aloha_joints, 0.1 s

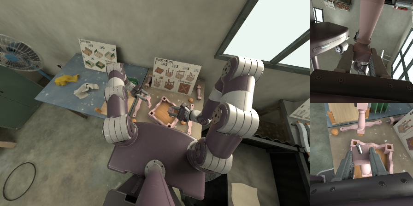R joints 1 39 22 142 -59 -62 141, 299 -24 1017, 25 75 -61, 97 -17 19, 35. L joints 27 89 -8 83 -137 -104 11, 365 180 996, -37 -93 2, 93 -37 1, 35. Torso joints 822. Base. Camera 4 18 1678, 44 12 -89, 26 -97 0
[0.472, 1.546, -0.145, 1.443, -2.396, -1.811, 0.193, 0.38, 0.015, 0.677, 0.377, 2.486, -1.024, -1.079, 2.467, 0.38, 0.822, 0.000, 0.000, 0.000]

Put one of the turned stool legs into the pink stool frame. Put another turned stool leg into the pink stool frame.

[0.472, 1.546, -0.145, 1.443, -2.396, -1.812, 0.193, 0.00, 0.020, 0.792, 0.461, 2.455, -0.983, -1.281, 2.515, 0.01, 0.822, 0.000, 0.000, 0.000]
